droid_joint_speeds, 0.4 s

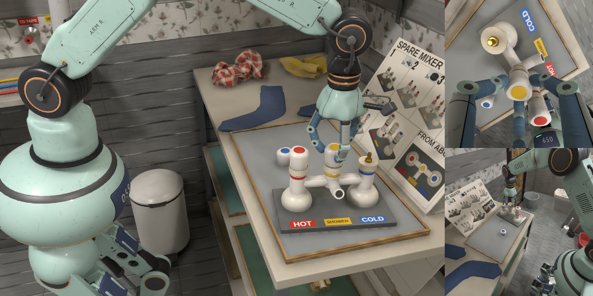R joints 9 36 76 1 61 138, 571 -94 166, 0 0 -100, -85 -53 0, 36, tips 0 -25 146, 22 13 146, -23 14 146. Torso joints 280. Base. Camera 366 -806 645, -4 84 -54, 100 1 -6

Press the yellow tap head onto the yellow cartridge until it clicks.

[0.00, 0.02, 0.02, 0.00, -0.04, 0.00, 0.86, 0.000, 0.052, -0.036, -0.059, -0.034, -0.061, 0.058, -0.034, -0.059, 0.000, 0.000, 0.000, 0.000]
